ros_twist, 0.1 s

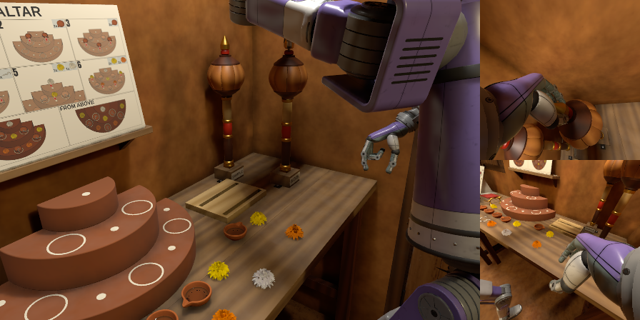R 285 -94 166, -30 29 -91, 69 72 0, 28, tips 15 17 124, 15 77 126, 6 43 75, -10 40 66. L 617 17 487, -1 0 -100, -87 49 1, 20, tips 16 -29 124, 24 -64 125, 5 -64 125, -10 -41 57. Base. Camera -428 598 562, 87 -34 -37, -37 -93 -2

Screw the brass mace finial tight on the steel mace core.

right_twist: {linear: {x: 0.000, y: 0.000, z: 0.000}, angular: {x: 0.00, y: 0.00, z: 0.00}}
right_gripper: {position: 0.028}
right_thumb: {thumb_x: 0.000, thumb_y: 0.000, thumb_z: 0.000}
right_index: {index_x: 0.000, index_y: 0.000, index_z: 0.000}
right_middle: {middle_x: 0.000, middle_y: 0.000, middle_z: 0.000}
right_ring: {ring_x: 0.000, ring_y: 0.000, ring_z: 0.000}
left_twist: {linear: {x: 0.004, y: -0.002, z: 0.001}, angular: {x: -0.05, y: -0.05, z: -1.61}}
left_gripper: {position: 0.005}
left_thumb: {thumb_x: 0.000, thumb_y: 0.000, thumb_z: 0.000}
left_index: {index_x: 0.000, index_y: 0.000, index_z: 0.000}
left_middle: {middle_x: 0.000, middle_y: 0.000, middle_z: 0.000}
left_ring: {ring_x: 0.000, ring_y: 0.000, ring_z: 0.000}
cmd_vel: {linear: {x: 0.000, y: 0.000}, angular: {z: 0.00}}
